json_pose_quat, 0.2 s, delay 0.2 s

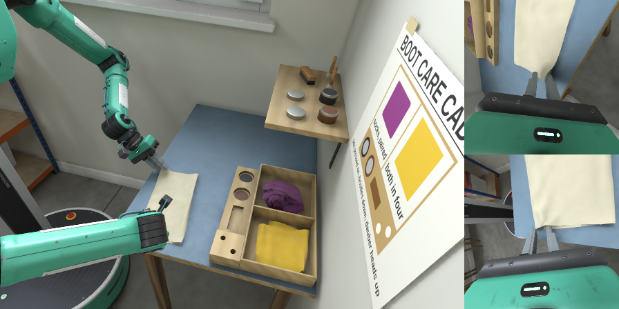R 556 -84 24, -42 34 -84, 91 16 -39, 20. L 499 185 29, 67 2 -74, -74 -13 -66, 18. Base. Camera 860 -443 731, -13 74 -66, 97 24 7
{"right": {"position": [0.556, -0.084, 0.024], "rotation": [0.281, -0.648, -0.708, 0.017], "gripper": 0.020}, "left": {"position": [0.499, 0.185, 0.029], "rotation": [0.244, -0.705, 0.613, -0.261], "gripper": 0.018}, "base": [0.000, 0.000, 0.000]}

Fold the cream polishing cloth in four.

{"right": {"position": [0.559, -0.108, 0.043], "rotation": [0.282, -0.648, -0.708, 0.019], "gripper": 0.024}, "left": {"position": [0.479, 0.180, 0.051], "rotation": [0.245, -0.704, 0.613, -0.261], "gripper": 0.024}}
